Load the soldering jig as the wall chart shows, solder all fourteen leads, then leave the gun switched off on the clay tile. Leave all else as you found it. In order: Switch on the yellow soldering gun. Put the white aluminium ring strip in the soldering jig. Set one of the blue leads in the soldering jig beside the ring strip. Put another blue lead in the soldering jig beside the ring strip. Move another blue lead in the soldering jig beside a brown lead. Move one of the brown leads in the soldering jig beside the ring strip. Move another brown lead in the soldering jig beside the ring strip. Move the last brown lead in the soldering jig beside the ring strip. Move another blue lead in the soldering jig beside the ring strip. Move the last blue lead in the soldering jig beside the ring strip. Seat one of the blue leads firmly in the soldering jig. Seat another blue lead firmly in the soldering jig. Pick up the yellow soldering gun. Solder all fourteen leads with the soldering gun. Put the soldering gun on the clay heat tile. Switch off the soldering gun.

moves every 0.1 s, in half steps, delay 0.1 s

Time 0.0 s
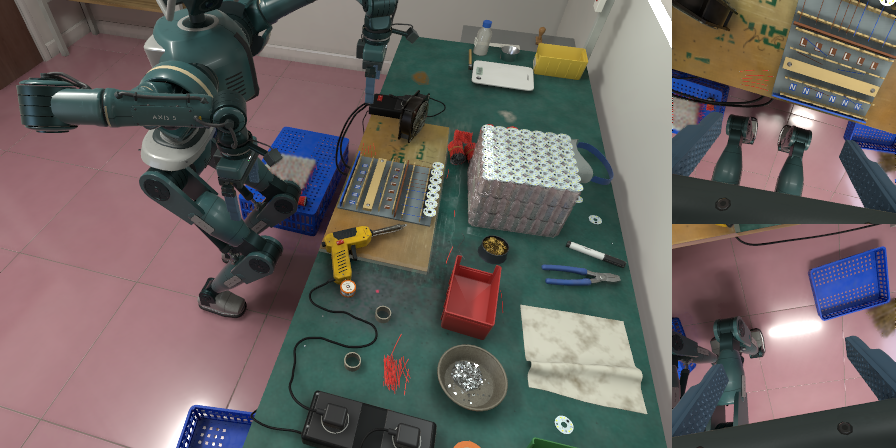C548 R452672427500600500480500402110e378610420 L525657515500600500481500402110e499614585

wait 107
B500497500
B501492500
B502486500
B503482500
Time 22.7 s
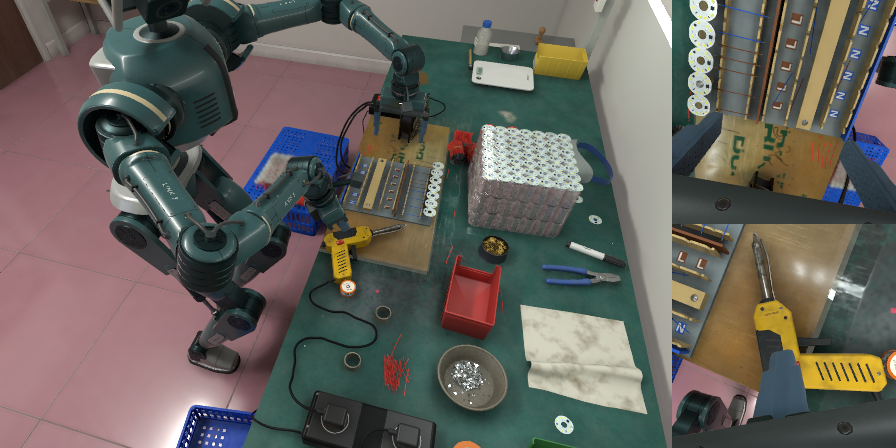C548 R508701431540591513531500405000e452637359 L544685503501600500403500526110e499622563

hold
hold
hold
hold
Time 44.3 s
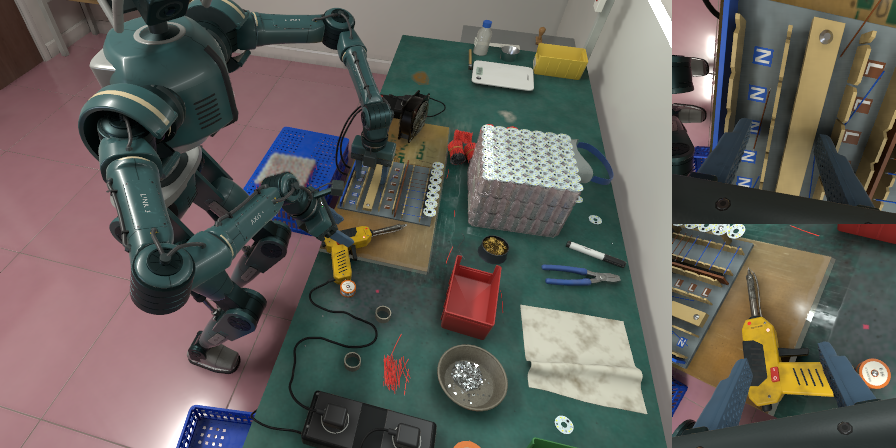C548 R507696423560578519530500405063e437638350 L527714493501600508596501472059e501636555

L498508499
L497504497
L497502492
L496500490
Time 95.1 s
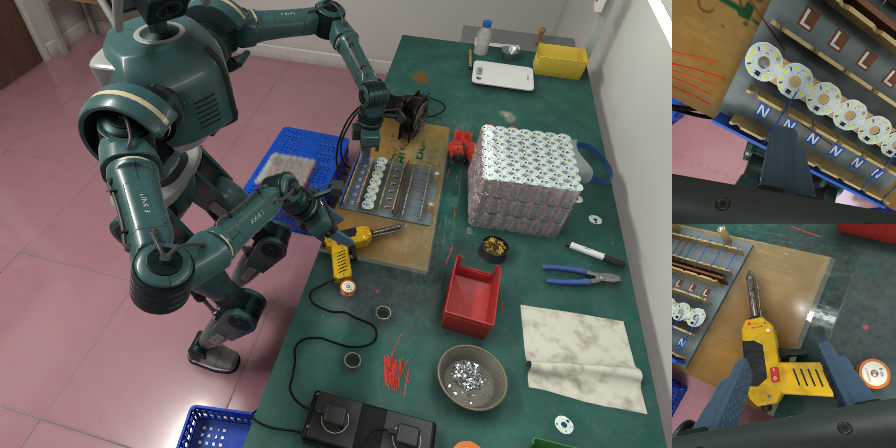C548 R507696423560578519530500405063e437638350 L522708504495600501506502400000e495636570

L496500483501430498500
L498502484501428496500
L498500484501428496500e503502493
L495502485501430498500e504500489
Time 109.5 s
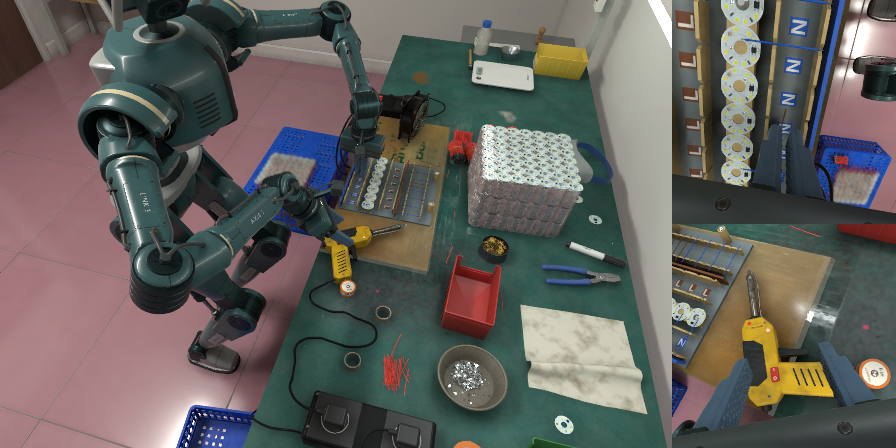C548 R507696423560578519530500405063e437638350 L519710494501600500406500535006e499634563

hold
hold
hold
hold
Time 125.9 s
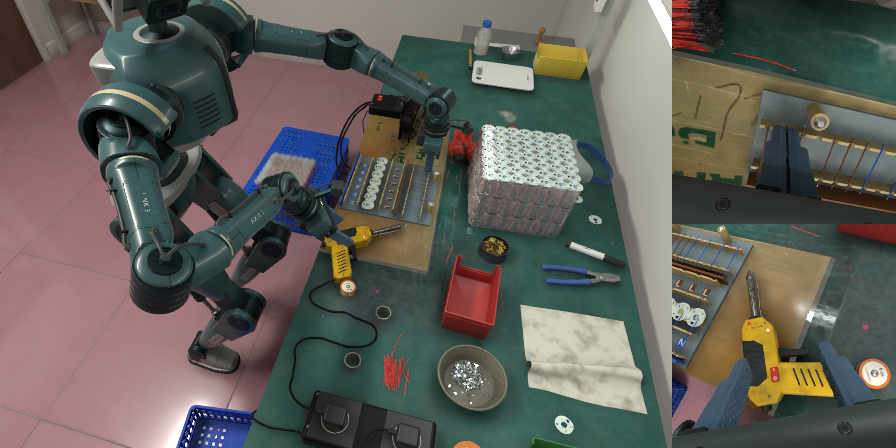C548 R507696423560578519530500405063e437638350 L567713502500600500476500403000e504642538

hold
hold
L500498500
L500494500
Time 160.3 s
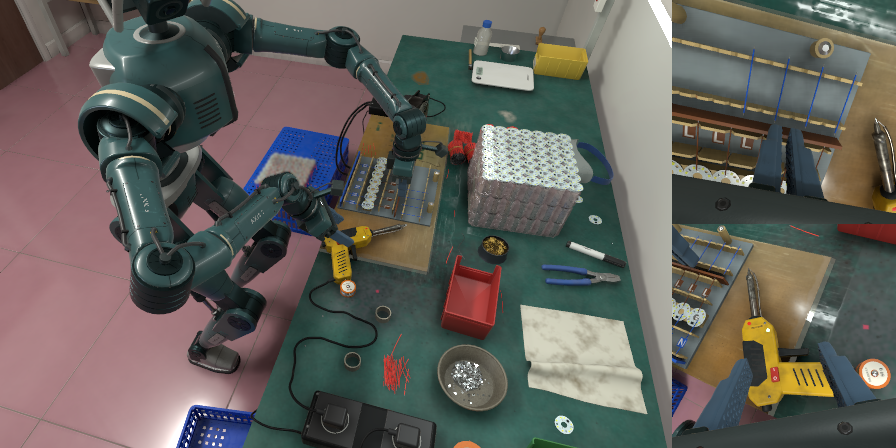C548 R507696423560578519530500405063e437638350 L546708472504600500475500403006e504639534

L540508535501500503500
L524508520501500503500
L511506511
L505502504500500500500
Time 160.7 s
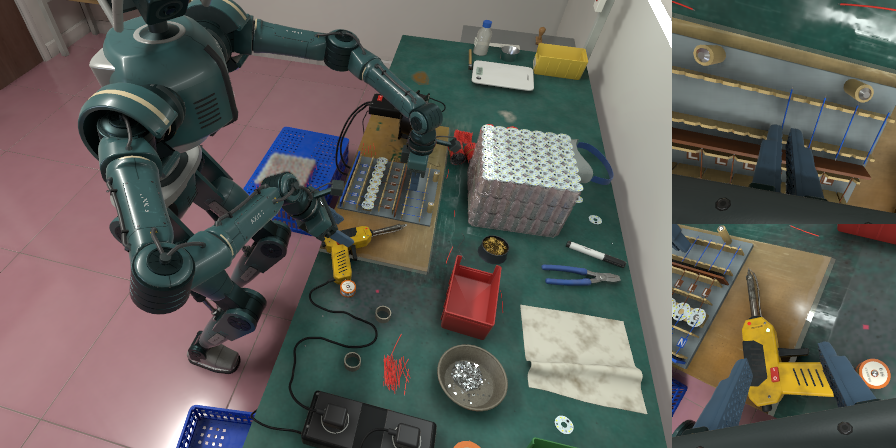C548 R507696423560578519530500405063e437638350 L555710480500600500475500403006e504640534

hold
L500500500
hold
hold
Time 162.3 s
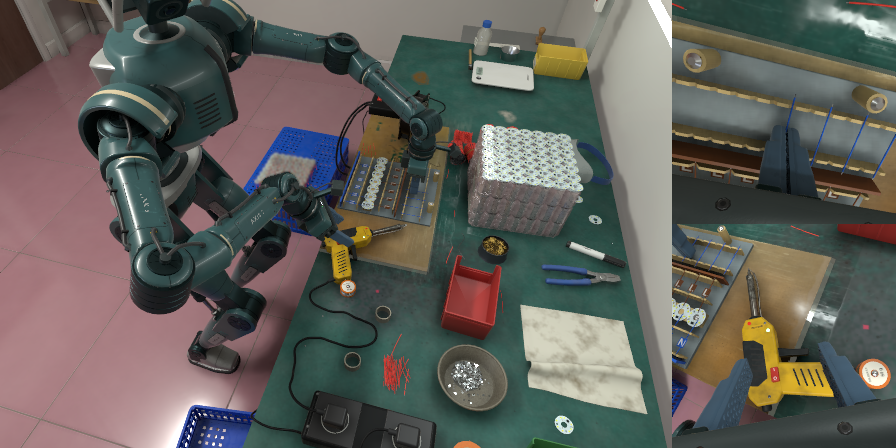C548 R507696423560578519530500405063e437638350 L555714481500600500475500403000e504642532

L500486500
L496474505
L477472525
L455478547501500503500
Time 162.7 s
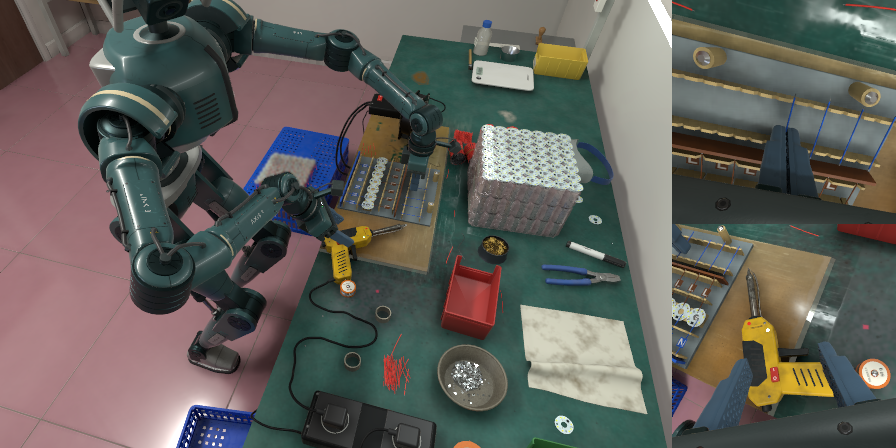C548 R507696423560578519530500405063e437638350 L555711481500600500475500403000e504640533

L440486569500500504500
L429494579501500507500
L423500585e474486602
L423502583502500505500
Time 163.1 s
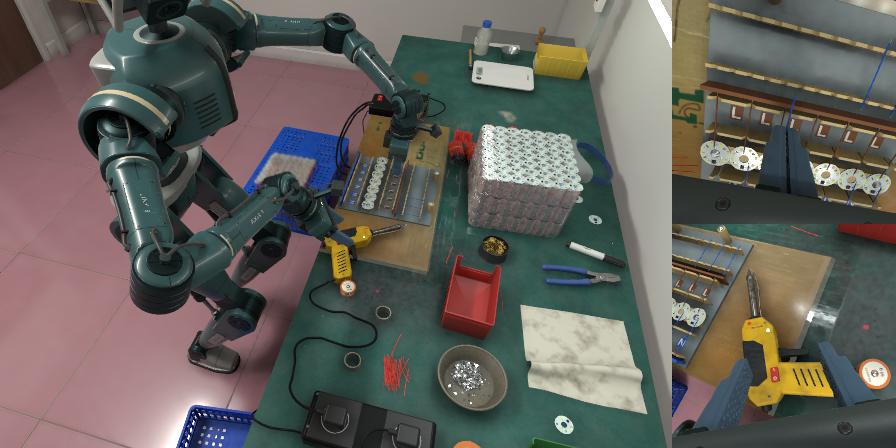C548 R507696423560578519530500405063e437638350 L542708496498600501475501403000e502638553

L428506577501500507500
L436512569
L451512552500500504500
L469508533
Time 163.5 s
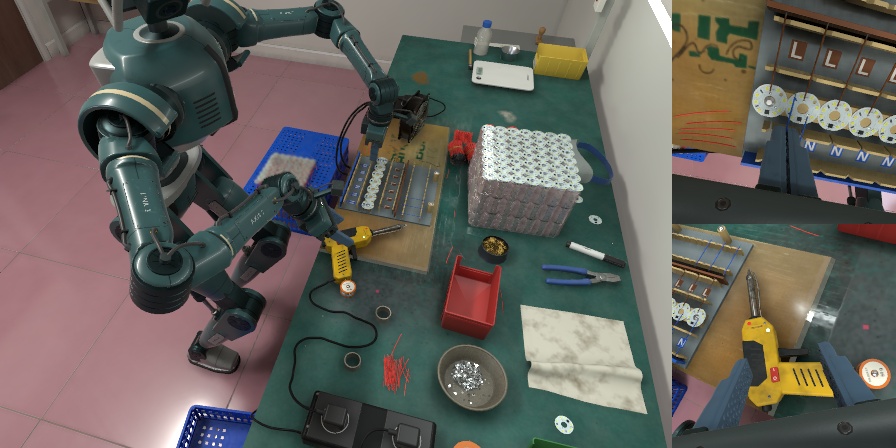C548 R507696423560578519530500405063e437638350 L528709511495600502475501403000e494636571

L486504514501500503500
hold
hold
hold
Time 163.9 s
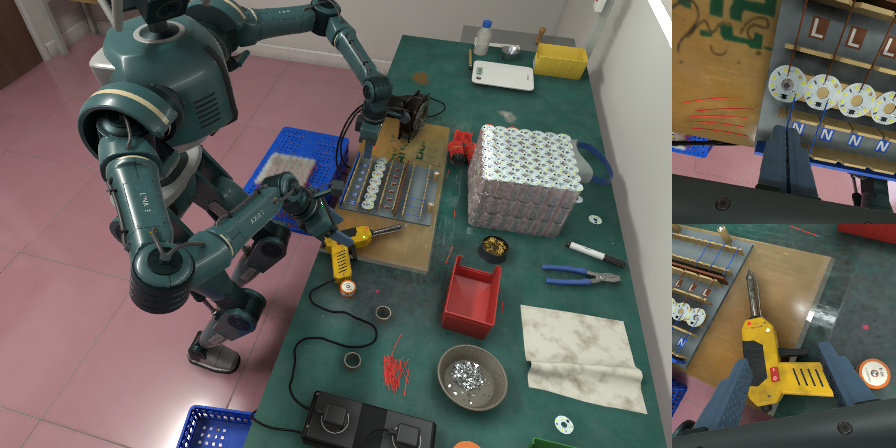C548 R507696423560578519530500405063e437638350 L525710514494600502475501403000e492636575

hold
hold
hold
L502510501
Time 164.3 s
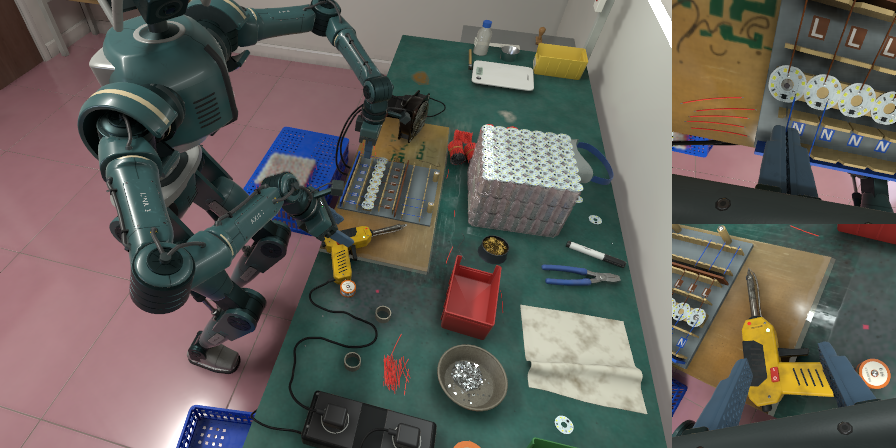C548 R507696423560578519530500405063e437638350 L525710514494600502475501403000e492636575

L501520503
L497518503
L495510502
hold
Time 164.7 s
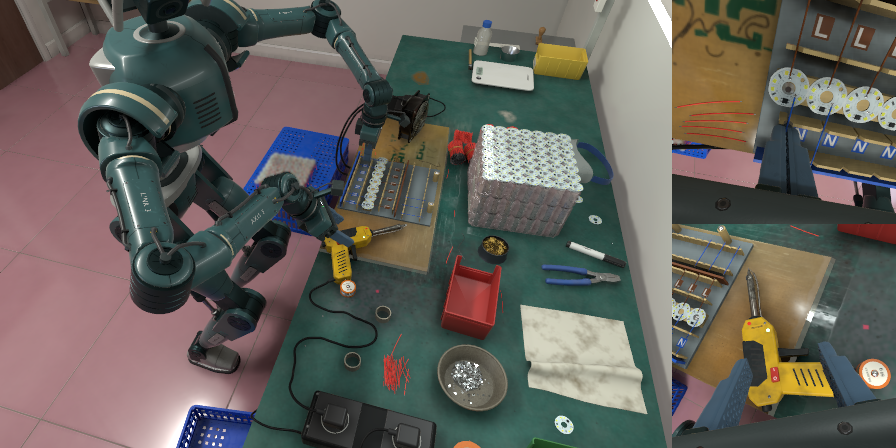C548 R507696423560578519530500405063e437638350 L525713514494600502475501403000e492637575

hold
hold
L500502500500500500508
hold
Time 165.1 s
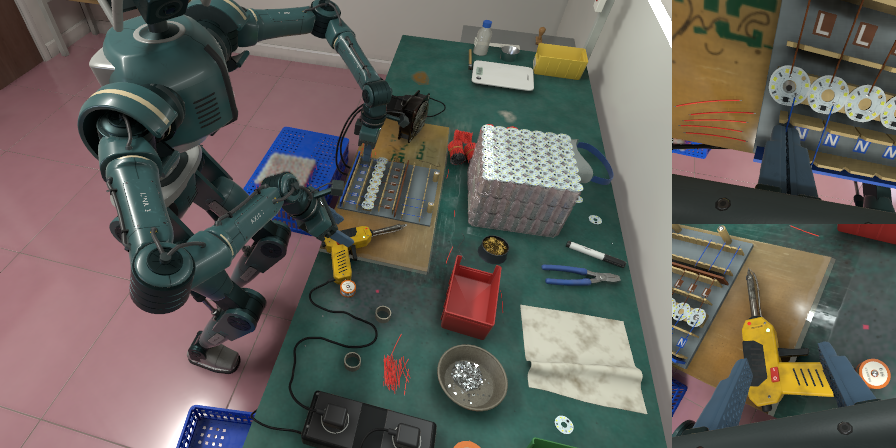C548 R507696423560578519530500405063e437638350 L524713514494600502475501403000e492638575

L500500500
hold
L500498500
L500488500
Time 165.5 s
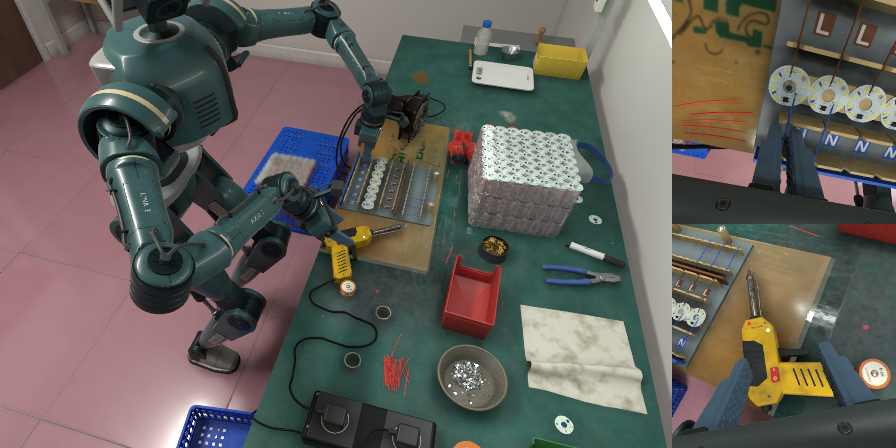C548 R507696423560578519530500405063e437638350 L524713514494600502475501403007e492638575

L502478494
L517474474
L532478453499500497500e529488456
L547486433
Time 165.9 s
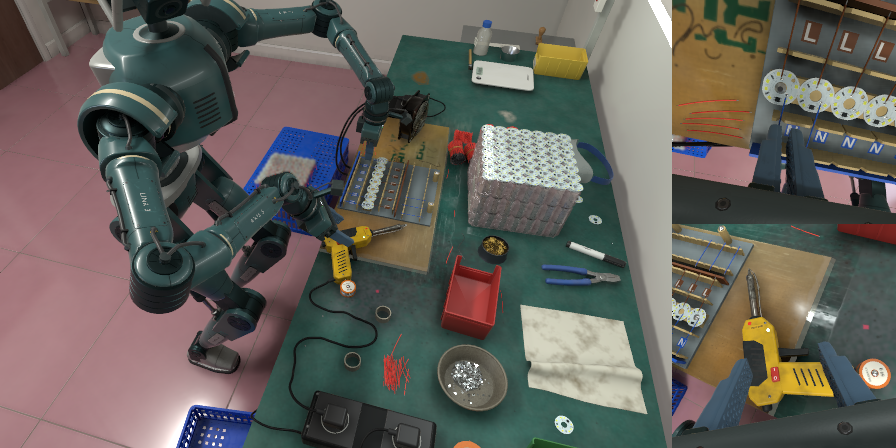C548 R507696423560578519530500405063e437638350 L526710512494600502475501403007e493637574

L554496425500500496500
L556500419
L558500420500500496500
L556500419498500495500
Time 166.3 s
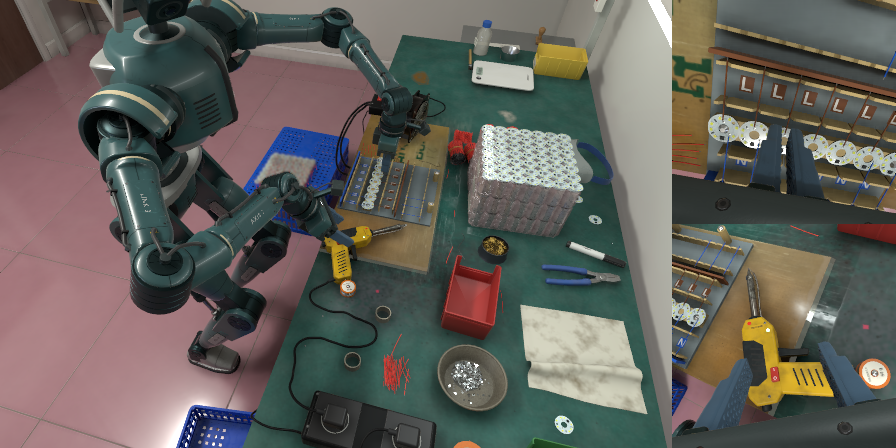C548 R507696423560578519530500405063e437638350 L538708495496600502475501403007e500637558

L556502419498500495500
L554506425498500495500
L548508433
L535508451500500496500
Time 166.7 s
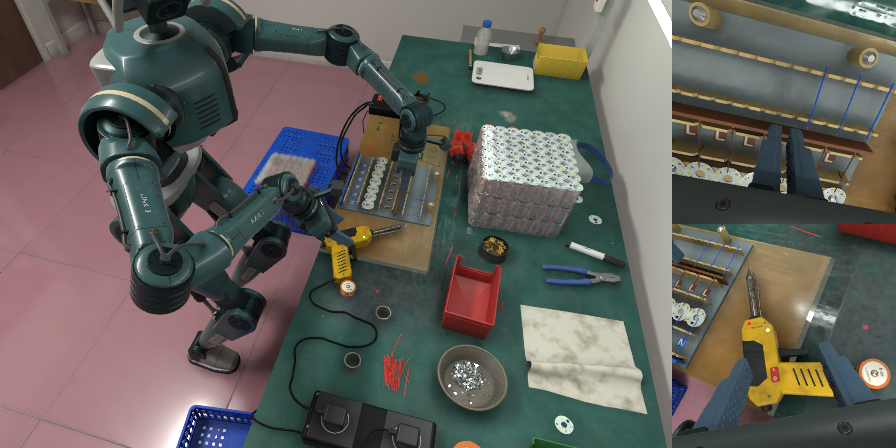C548 R507696423560578519530500405063e437638350 L549709479498600501475500403007e504639538

L523506468
L512504486
hold
hold
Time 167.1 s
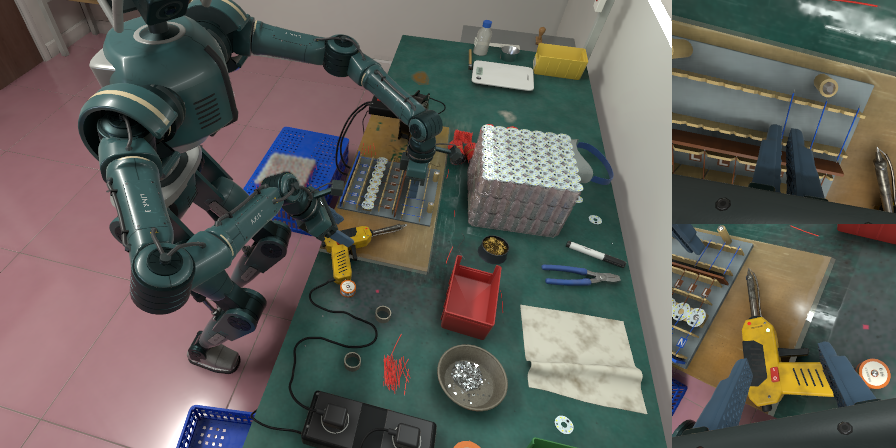C548 R507696423560578519530500405063e437638350 L553710473500600501476501403007e504641527

hold
hold
hold
L499514502
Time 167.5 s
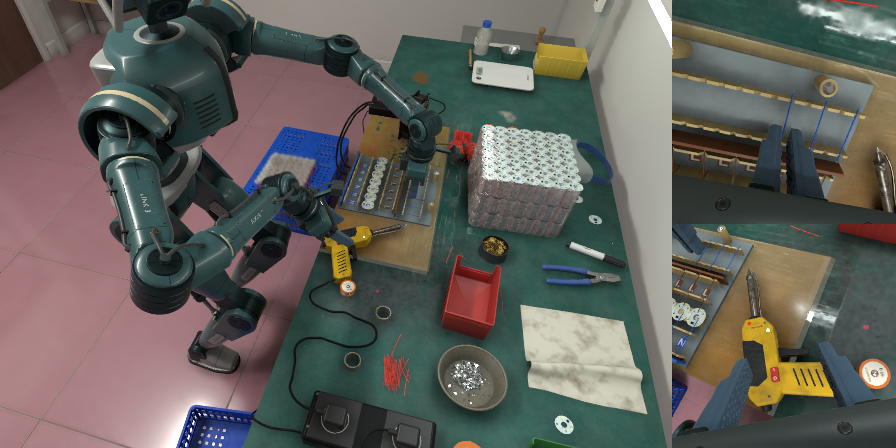C548 R507696423560578519530500405063e437638350 L553710473500600501476501403007e504641527

L499524502e496506499
L499524502e496504499
L501512498
hold
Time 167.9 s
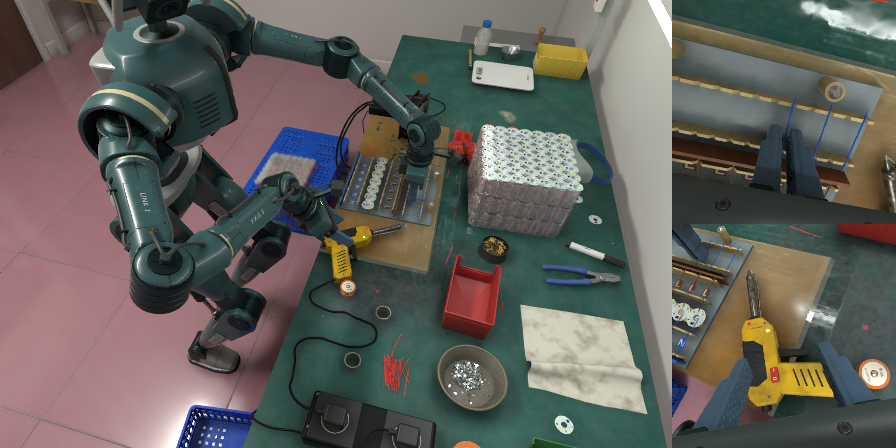C548 R507696423560578519530500405063e437638350 L553713473500600501476501403007e504642527

hold
hold
L500500500498500499497
hold
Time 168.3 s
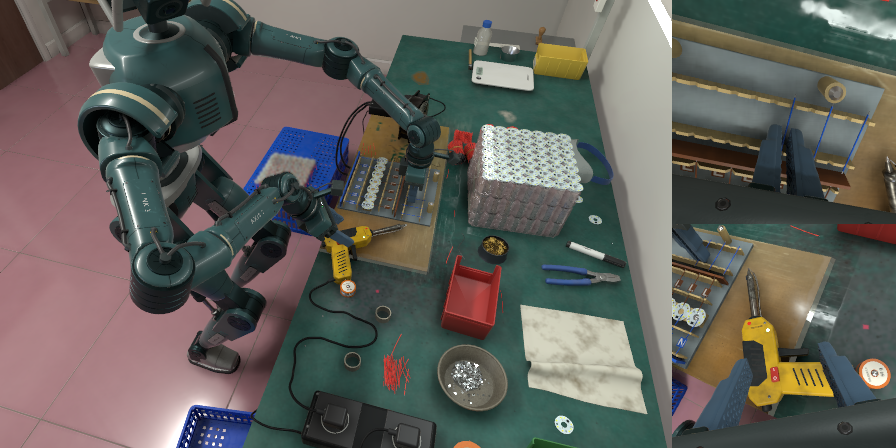C548 R507696423560578519530500405063e437638350 L553714473500600501476501403007e503642526

L499500502500500500500
hold
L500494500
L500482500
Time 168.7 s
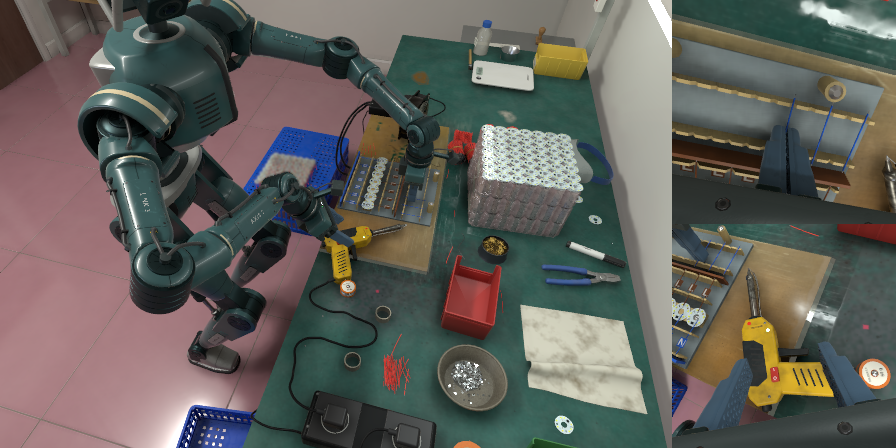C548 R507696423560578519530500405063e437638350 L553714473500600500475500403001e504642527

L488474508
L466472525501500503500
L443480544500500504500
L429490558500500504500
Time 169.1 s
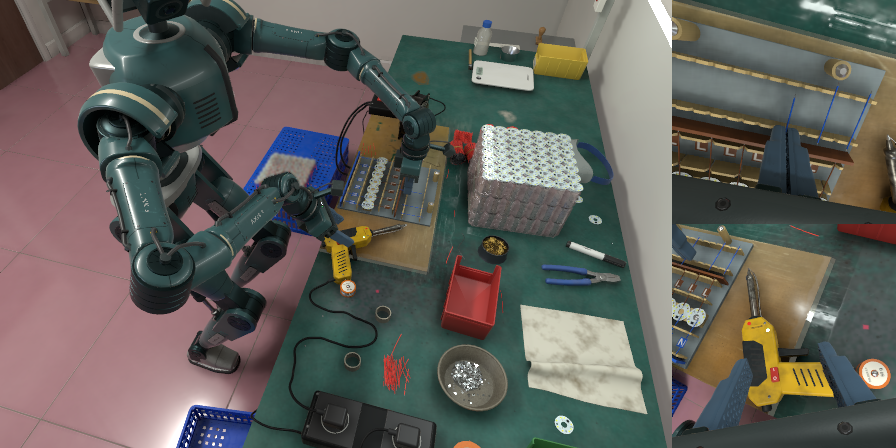C548 R507696423560578519530500405063e437638350 L548709476500600501475500403001e504639532

L421498563502500505500e488490594
L418500564501500507500e485486585
L419504562501500507500
L425508558501500507500
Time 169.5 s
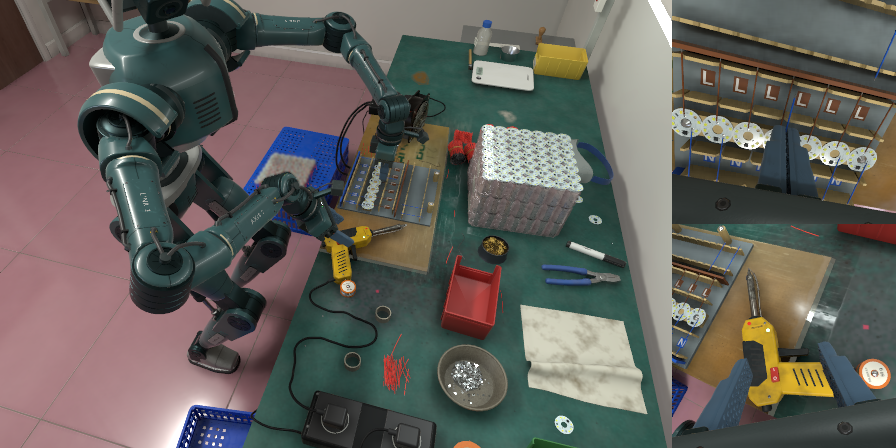C548 R507696423560578519530500405063e437638350 L534708488497600501475501403001e502637552

L440510547
L461510532
L478508517501500503500
L489504506
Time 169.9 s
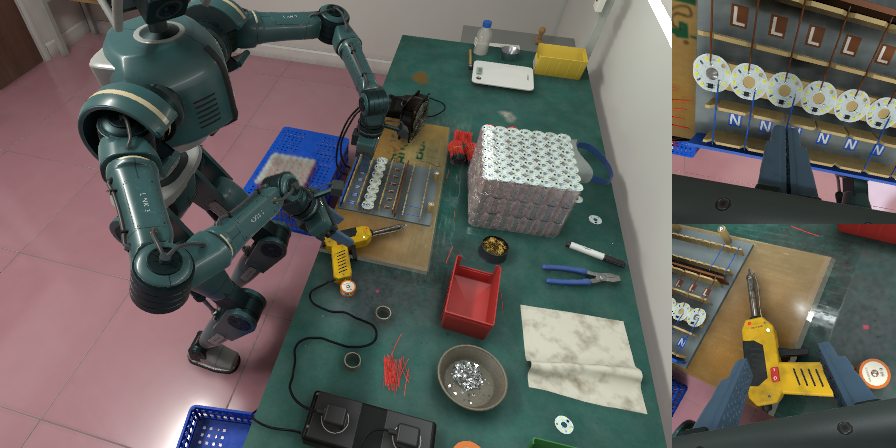C548 R507696423560578519530500405063e437638350 L522710498495600502475500403001e498637564

hold
hold
hold
hold
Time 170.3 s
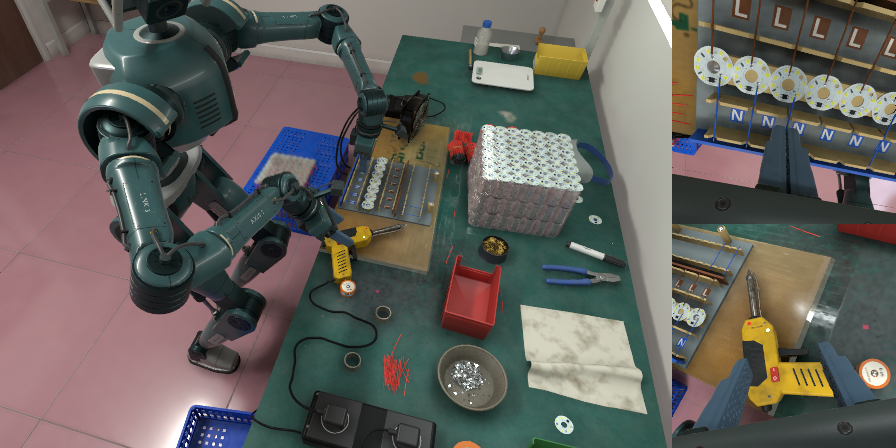C548 R507696423560578519530500405063e437638350 L521710499494600502475501403001e497637565

hold
hold
L502510501
L502520501
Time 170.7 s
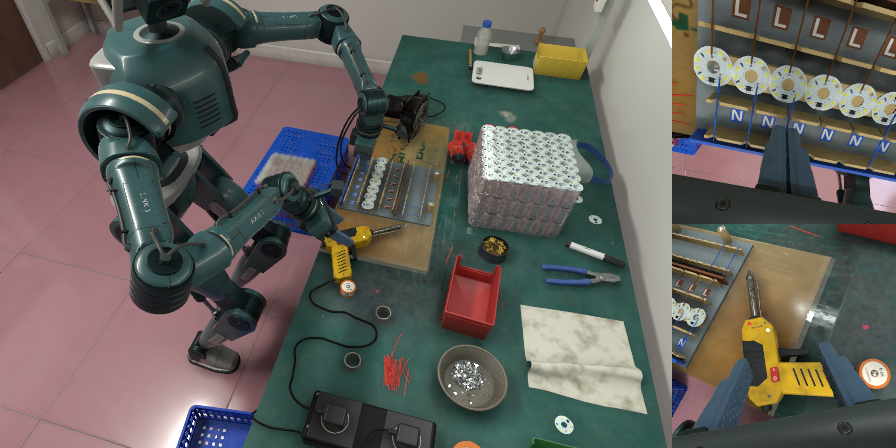C548 R507696423560578519530500405063e437638350 L521710498494600502475501403001e497637565

L499518502
L496508500
L496504500
hold
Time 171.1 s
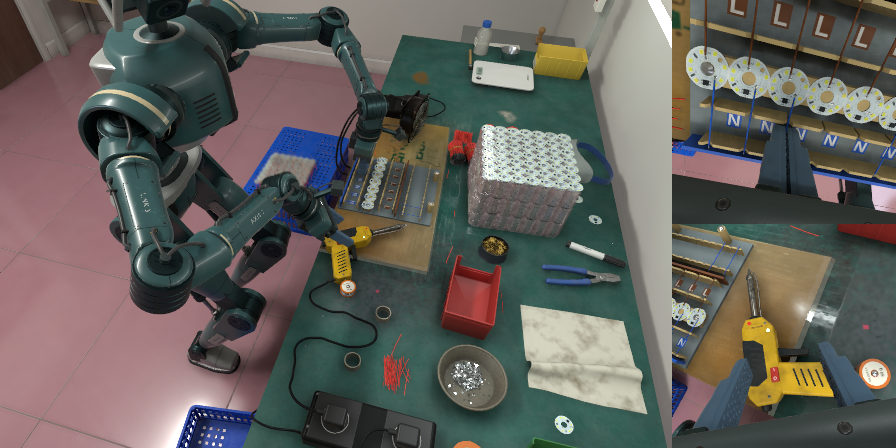C548 R507696423560578519530500405063e437638350 L521713499494600502475501403001e497639565

hold
L500502500500500500508
hold
hold
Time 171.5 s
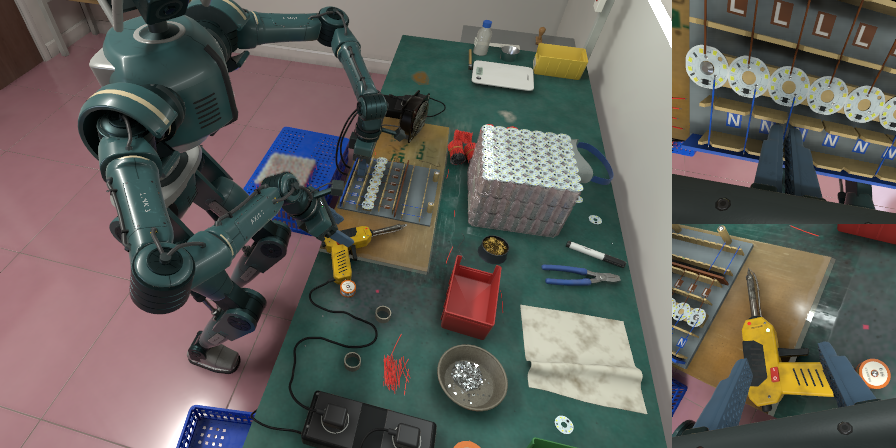C548 R507696423560578519530500405063e437638350 L520713499494600502475501403007e497639565

hold
L500498500
L500486500
L504476495
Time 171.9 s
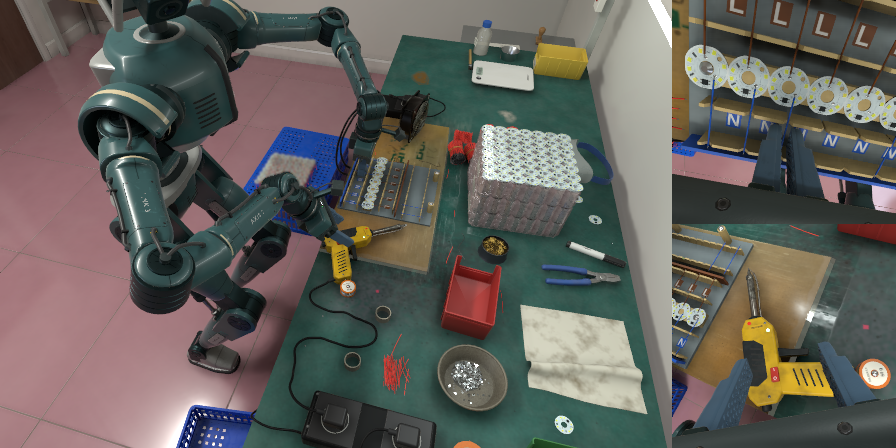C548 R507696423560578519530500405063e437638350 L520713499494600502475501403007e497639565

L523474475
L546480450499500497500
L564488431500500496500e526496424
L572496423500500496500e526498409
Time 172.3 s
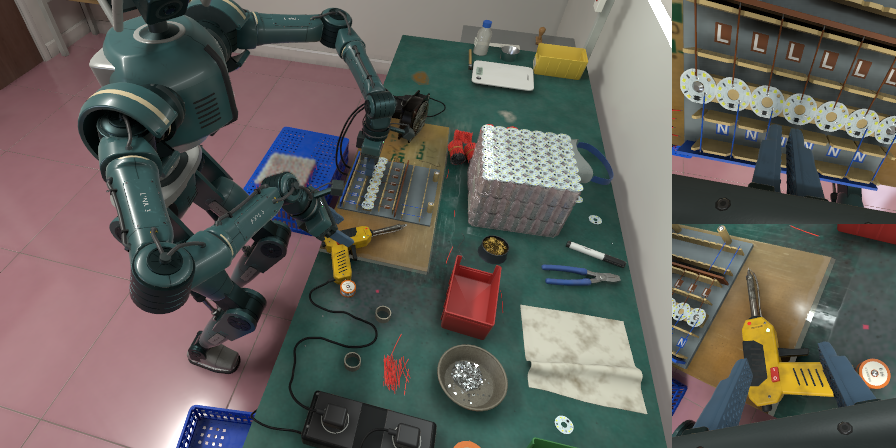C548 R507696423560578519530500405063e437638350 L527708492495600502476500403007e500638560

L576498418498500495500e523500401
L576502418498500495500
L572504423499502493500
L564508431
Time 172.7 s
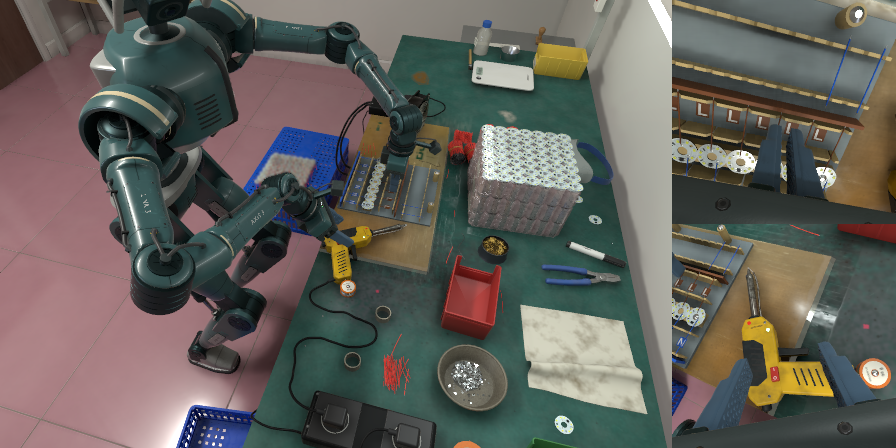C548 R507696423560578519530500405063e437639350 L542708475497600501476500403007e504638539

L546508450498500495500
L530508469
L517504485
hold
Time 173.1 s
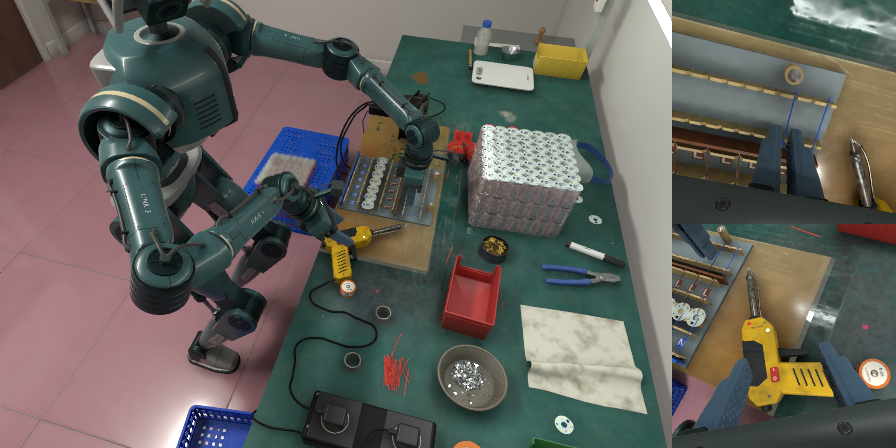C548 R507696423560578519530500405063e437638350 L551710466499600500475500403007e503640522

L500500500501500498500
hold
hold
hold
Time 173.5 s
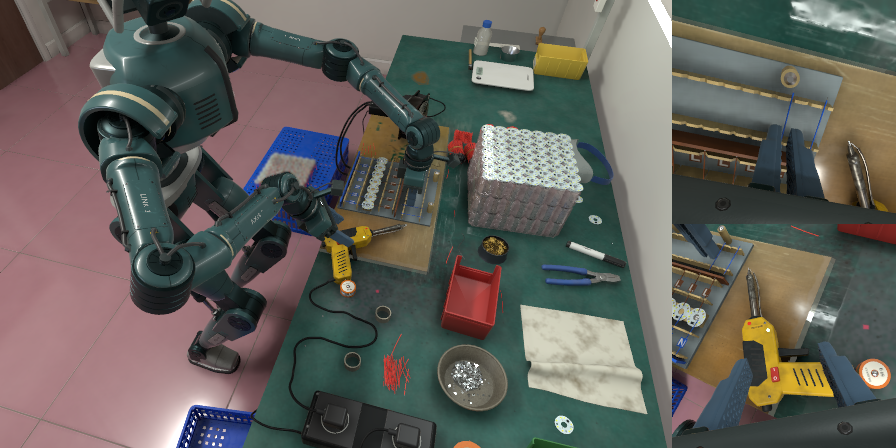C548 R507696423560578519530500405063e437638350 L551710465500600500475500403007e503641521

hold
hold
L500514500
L500524500
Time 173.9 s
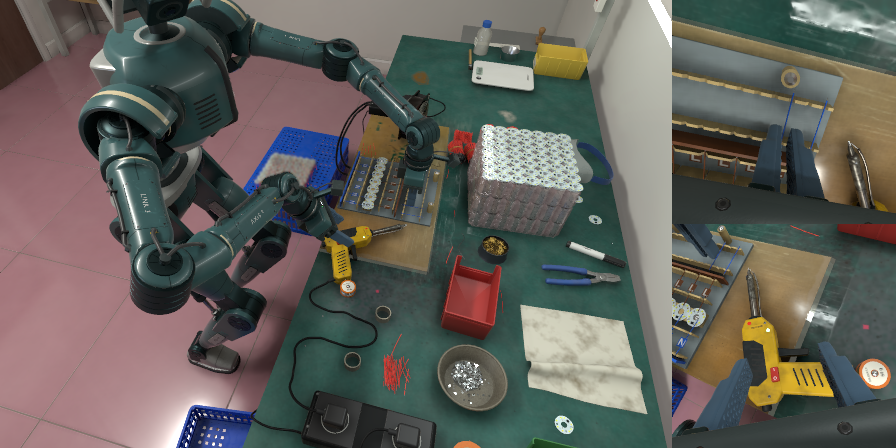C548 R507696423560578519530500405063e437638350 L551710465500600500475500403007e503641521

L498524499
L498512499
L500504500
hold
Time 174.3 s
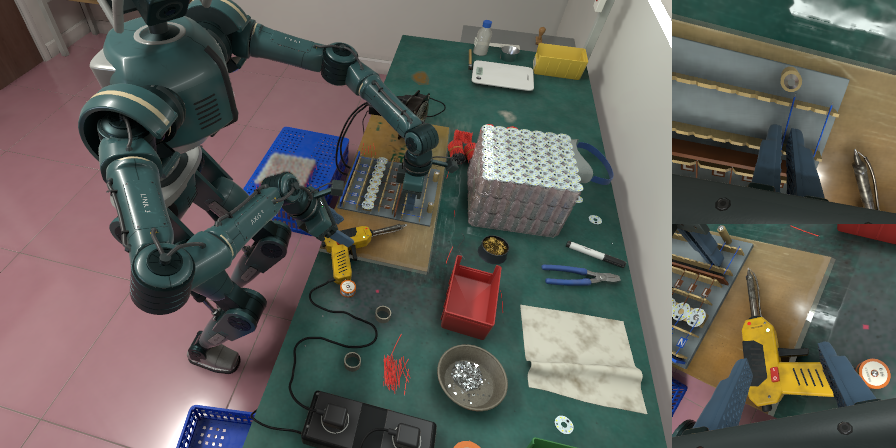C548 R507696423560578519530500405063e437638350 L551714465500600500475500403007e503643521

L500500500500500500497
hold
hold
hold
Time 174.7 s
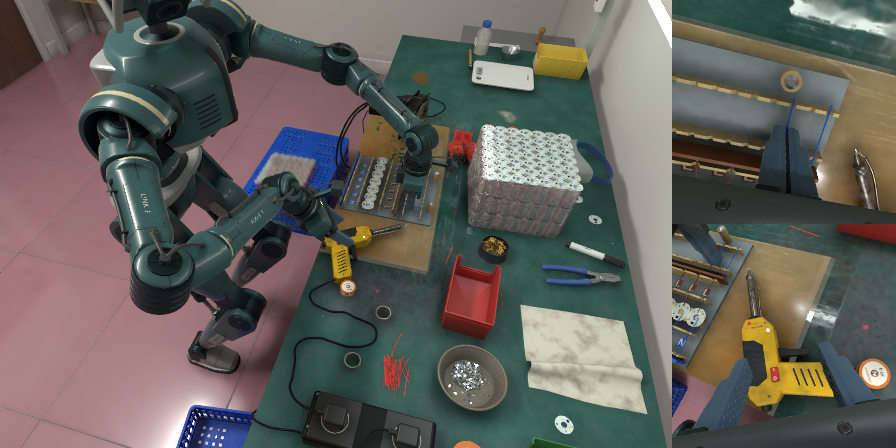C548 R507696423560578519530500405063e437638350 L551714466500600500475500403001e503643521

hold
L500488500
L497478503
L478472517499500502500
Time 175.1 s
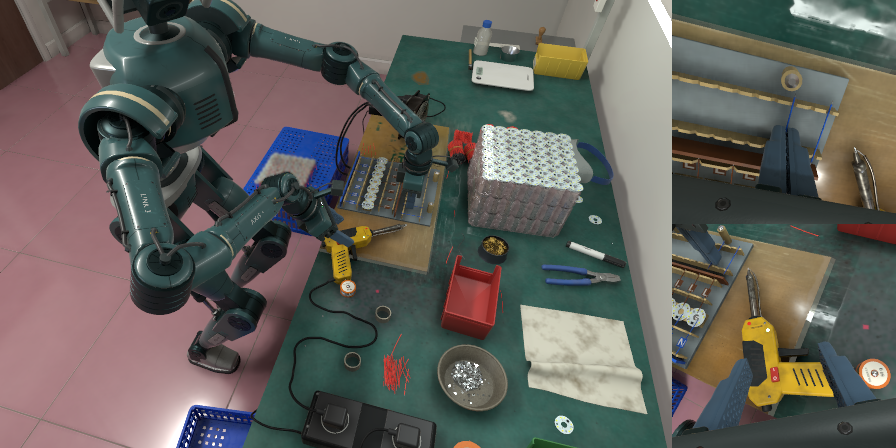C548 R507696423560578519530500405063e437638350 L551713466500600500475500403001e503643521

L455474536500500504500e508478572
L436484552e507476589
L424496560502500505500
L416502563501500507500
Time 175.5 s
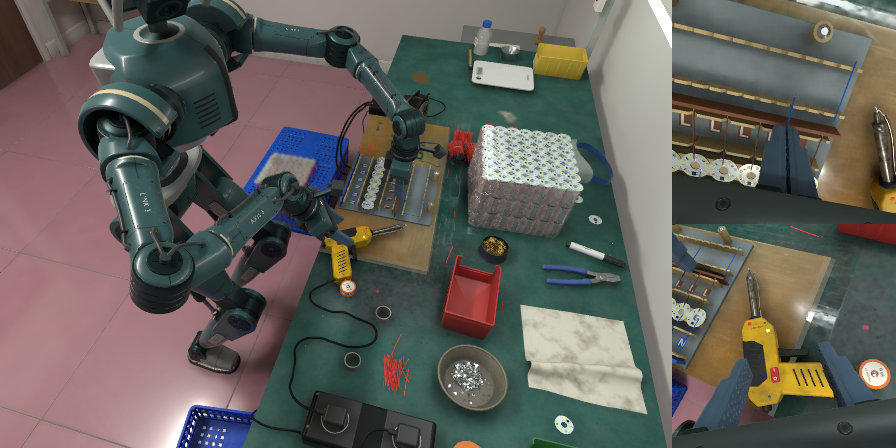C548 R507696423560578519530500405063e437638350 L541708473499600501475500403001e504638534

L418500564501500507500
L423506562501500507500
L431510554
L448512539502500505500
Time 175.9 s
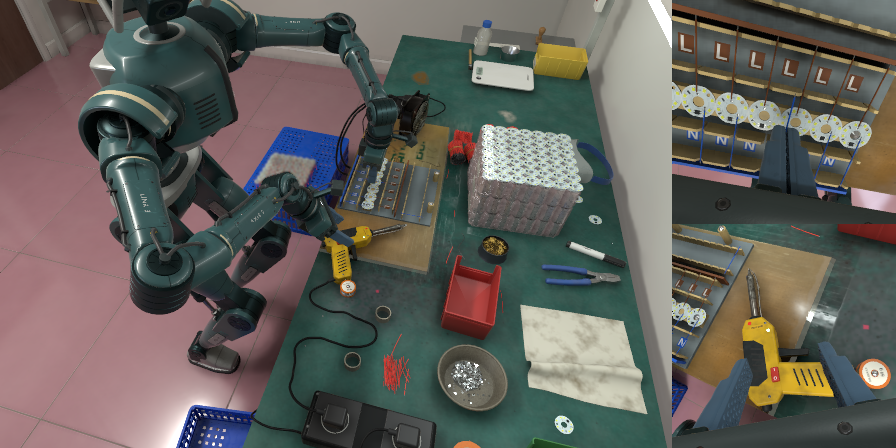C548 R507696423560578519530500405063e437638350 L525709486496600501475500403001e502638552

L469510524
L485506511
hold
hold
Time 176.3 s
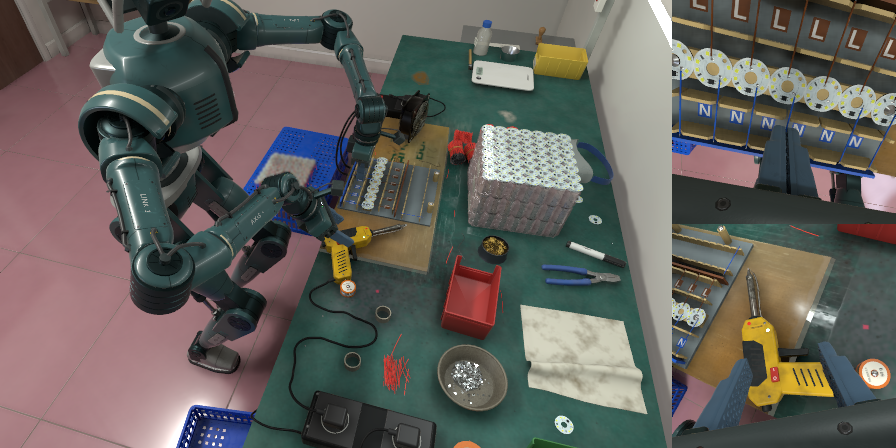C548 R507696423560578519530500405063e437638350 L519710491494600502475501403001e500638559

hold
hold
hold
hold
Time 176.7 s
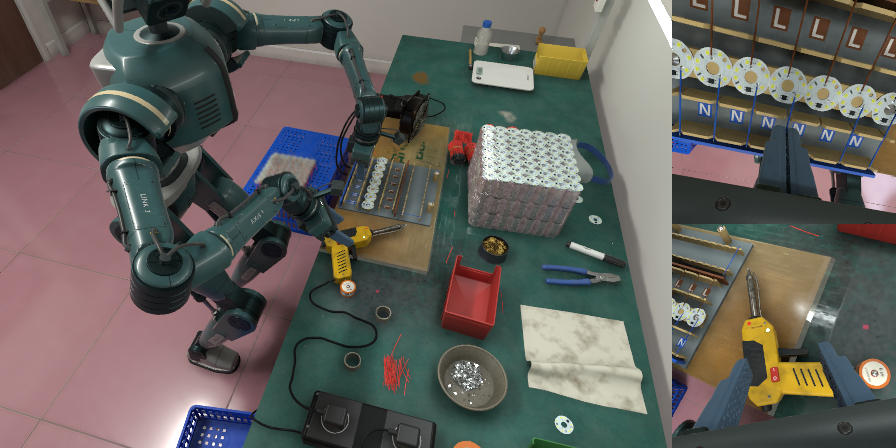C548 R507696423560578519530500405063e437638350 L519710491494600502475501403001e500638559

hold
L500510500
L500518500
L499518502
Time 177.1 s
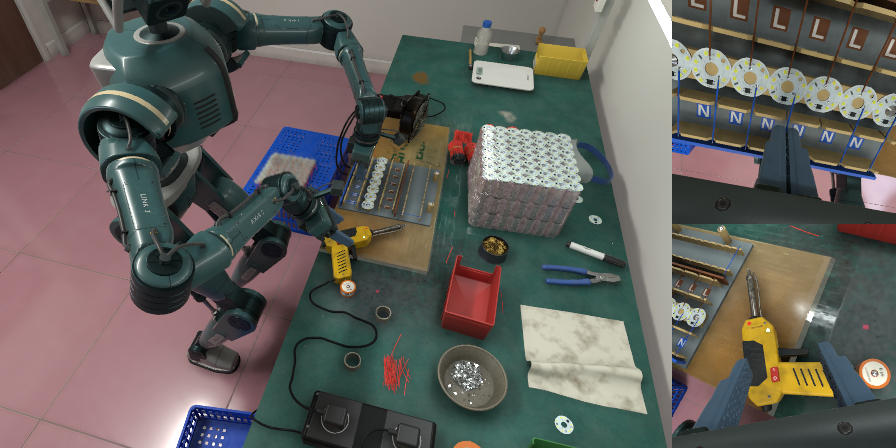C548 R507696423560578519530500405063e437638350 L519712491494600502475501403001e500639559

L497510503
hold
L497502501
hold
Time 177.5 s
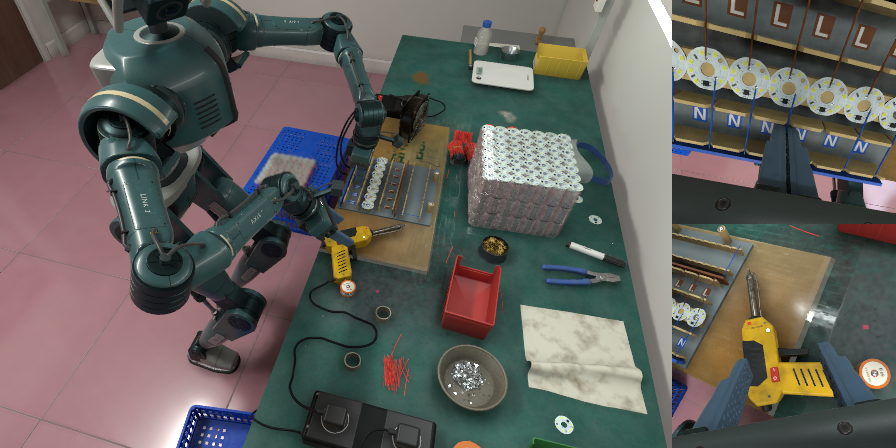C548 R507696423560578519530500405063e437638350 L519713491494600502475501403001e500640559

L498502499500500500507
hold
hold
hold
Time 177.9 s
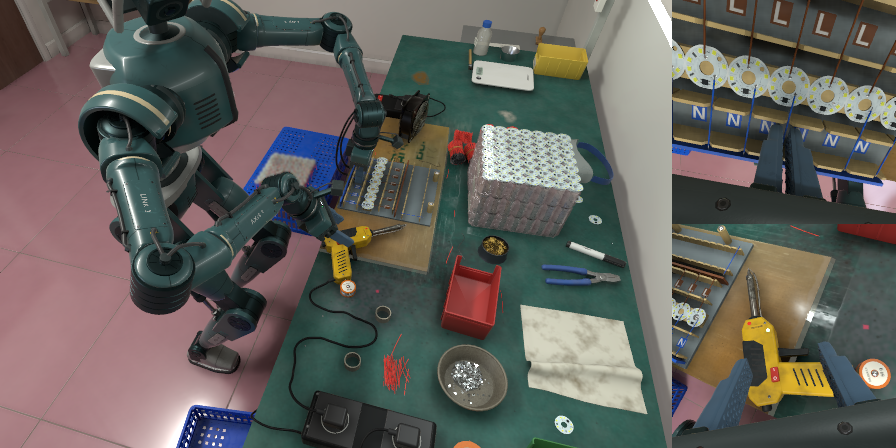C548 R507696423560578519530500405063e437638350 L518714491494600502475501403005e500640559

L500498500
L500486500e501484503
L506476496
L526474474501500498500
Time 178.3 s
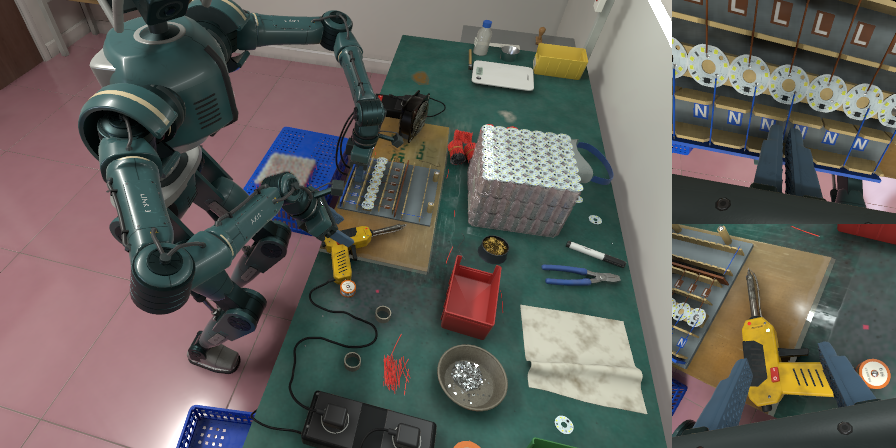C548 R507696423560578519530500405063e437638350 L518712491494600502475501403005e500639559

L546480450499500497500
L564488433499500497500
L572496423500500496500
L574500418498500495500
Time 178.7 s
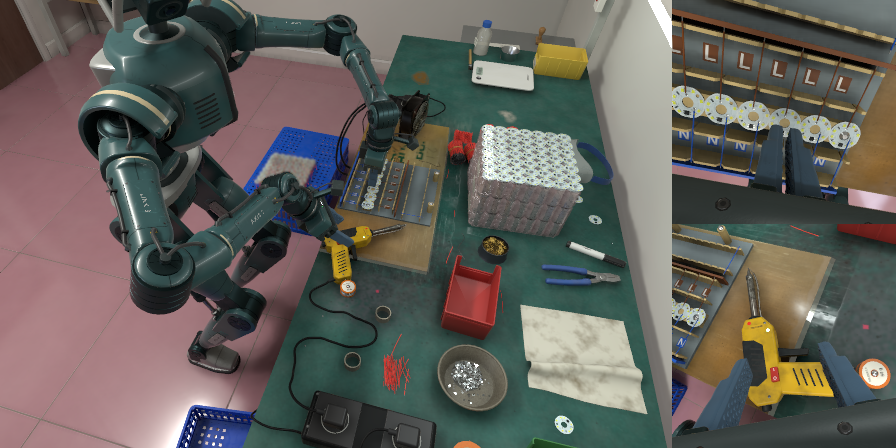C548 R507696423560578519530500405063e437638350 L527708482495600502475501403005e503638549

L576500418499500493500
L573504426499500493500e498506393
L564508433e489506394
L548508450498500495500e488506418
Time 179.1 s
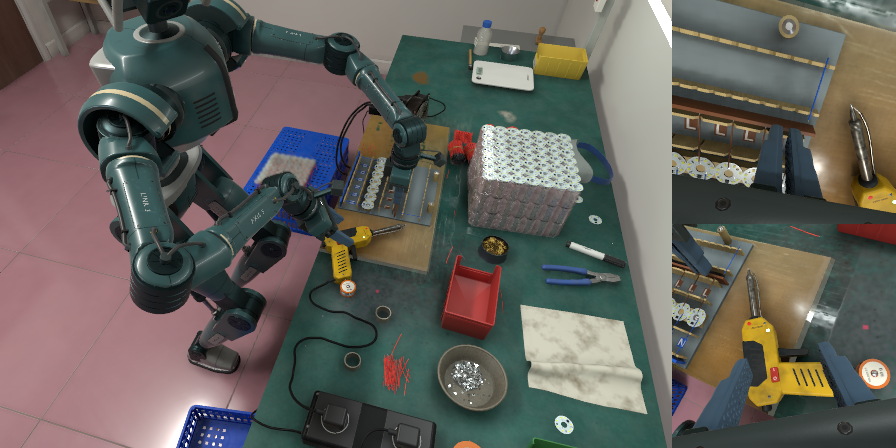C548 R507696423560578519530500405063e437638350 L544709464498600501475501403005e504640527

L531508467
L517504485
hold
hold
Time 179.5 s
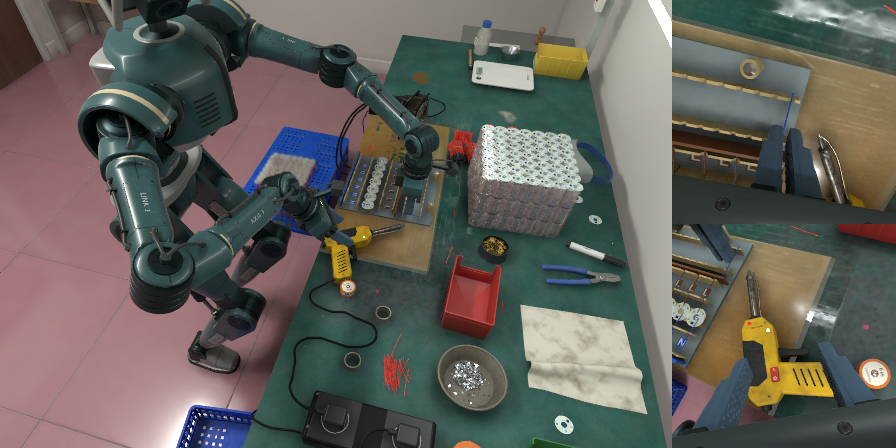C548 R507696423560578519530500405063e437638350 L549710458499600500475500403005e502641514

hold
hold
hold
L500512500
